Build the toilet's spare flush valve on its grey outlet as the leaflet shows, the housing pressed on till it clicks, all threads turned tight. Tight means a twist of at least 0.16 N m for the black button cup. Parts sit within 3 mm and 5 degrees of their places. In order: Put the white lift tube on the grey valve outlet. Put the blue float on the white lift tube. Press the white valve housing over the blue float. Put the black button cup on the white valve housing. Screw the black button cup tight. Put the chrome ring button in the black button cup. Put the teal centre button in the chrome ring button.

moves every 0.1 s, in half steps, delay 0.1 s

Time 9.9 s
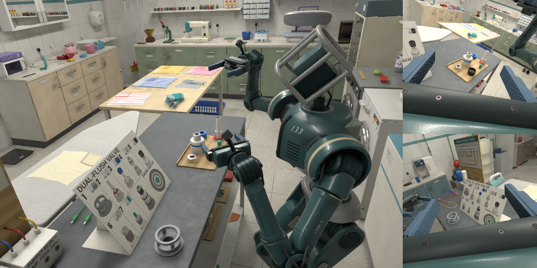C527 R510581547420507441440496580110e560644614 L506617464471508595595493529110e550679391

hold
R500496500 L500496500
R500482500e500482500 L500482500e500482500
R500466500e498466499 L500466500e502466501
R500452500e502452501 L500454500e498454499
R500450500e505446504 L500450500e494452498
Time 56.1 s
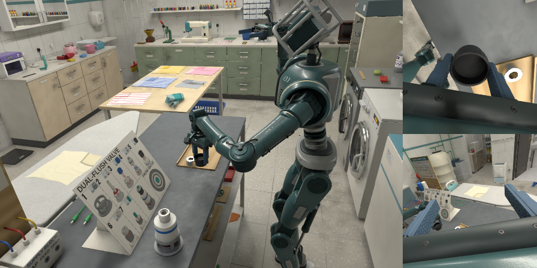C527 R549559638404507471471496596110e618622685 L487676523500600500428500570057e526632460

L469464402500434500500
L469464402501434498500
L469464402498434499500
L467464401498434499500
L467466401498434499500e517470472
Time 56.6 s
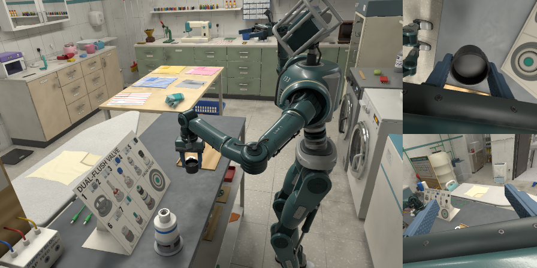C527 R549559638404507471471496596110e618622685 L479666496500600500401500515057e533625447

L468470399500434500500
L468474399500432500500
L468480399500432500500
L466486397498432499500
L466492397498434499500
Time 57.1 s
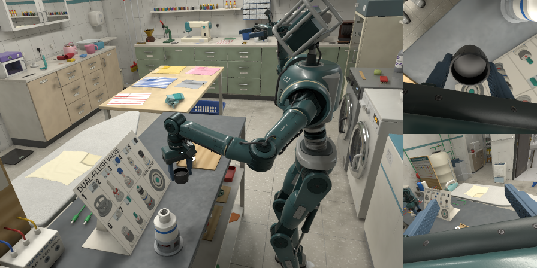C527 R549559638404507471471496596110e619622685 L470658469501600500412501453057e537619442

L466494397498434499500
L468500399498434499500
L468506403498436499500
L474508418497448501500
L479506441497462501500
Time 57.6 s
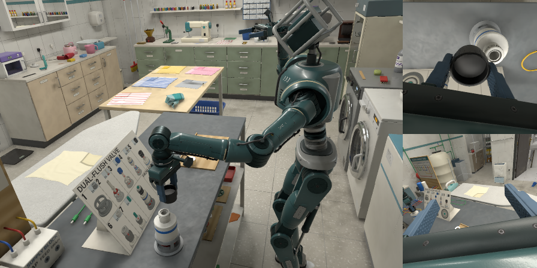C527 R549559638404507471471496596110e619622685 L461657441502600500455501410057e533616445

L486504464498478499500
L494502487498492499500
hold
hold
hold
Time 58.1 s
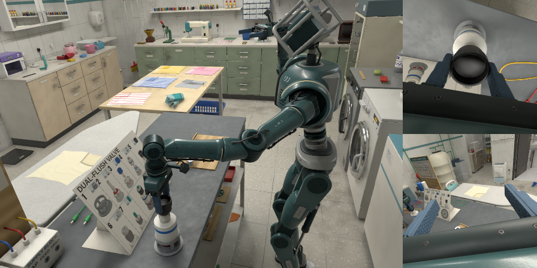C527 R549559638404507471471496596110e619622685 L458658433502600499473500404057e529614448

L499502502499494502500
L497506501499488502500
L498508499501488503500
L500508500502488501500
L500508500500486500500
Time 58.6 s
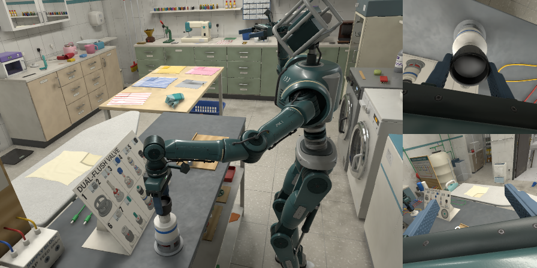C527 R549559638404507471471496596110e619622685 L458659433501600499480499402057e530615448

L497510501499488502500
L497514501499494502500
L500518500500498500500
L503520499
L500520500500506500500
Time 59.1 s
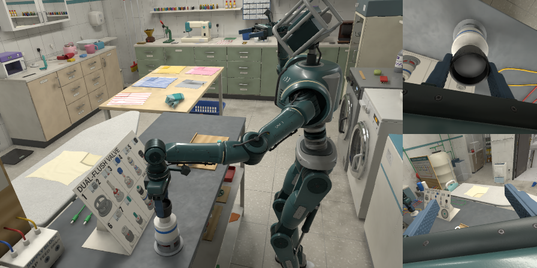C527 R549559638404507471471496596110e619622685 L457662433500600499488499401057e530617447

L500512500500546500500
L500514500500588500500
L499514497500606500500
L499514497500612500500
L499514497500612500500
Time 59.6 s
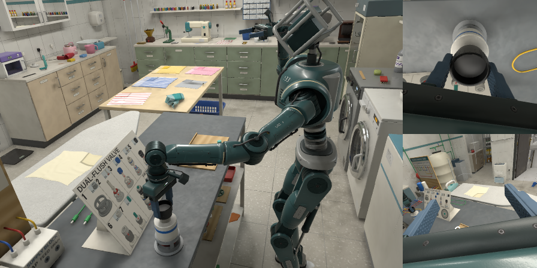C527 R549560639404507471471496596110e618622685 L457664433500600499440500420057e530617447

L499514497500612500500
L499514497500612500500
L499514497498612499500
L499514497498612499500
L499514497500612500500
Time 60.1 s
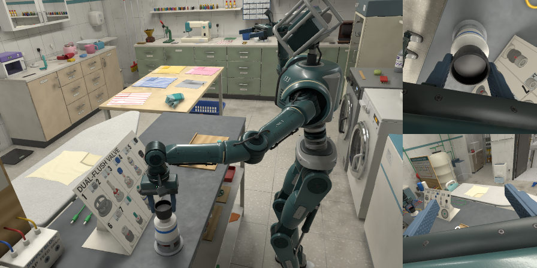C527 R550560639404507471471496596110e618622685 L458664433500600499400500510057e530616447

L499514497498612499500
L499514497498614499500
L499514497500614500500
L499514497498612499500
L499514497497612501500
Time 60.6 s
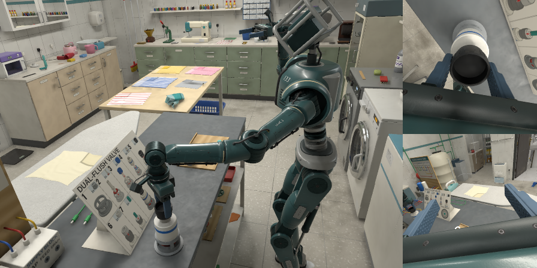C527 R550559639404507471471496596110e618622685 L458664433500600500457500590057e530615447

L499512497499612502500
L499512497498612499500
L499512497498612499500
L499512497497612501500
L499512497497612501500
